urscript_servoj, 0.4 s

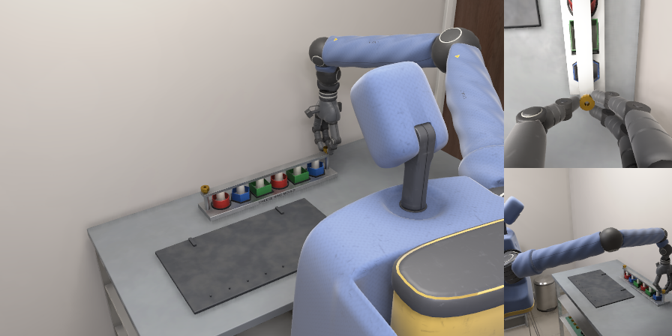R joints 112 29 -124 68 -75 26 126, 956 -331 906, 0 1 -100, 100 1 0, 16, tips 0 -24 176, 15 15 178, -15 13 178. Torso joints 562. Base. Camera -563 487 1822, 82 -29 -50, -36 -93 -6
servoj([1.9560, 0.5047, -2.1651, 1.1921, -1.3162, 0.4556, 2.2044])
rq_move(229)
set_thumb([0.000, -0.024, 0.176])
set_index([0.015, 0.015, 0.178])
set_middle([-0.015, 0.013, 0.178])
set_torso([0.562])
set_base([0.000, 0.000, 0.0000])

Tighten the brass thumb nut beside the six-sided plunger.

servoj([1.9592, 0.5031, -2.1678, 1.1897, -1.3173, 0.4606, 2.1774])
rq_move(220)
set_thumb([0.000, -0.028, 0.177])
set_index([0.015, 0.018, 0.178])
set_middle([-0.015, 0.016, 0.179])
set_base([0.000, 0.000, 0.0001])
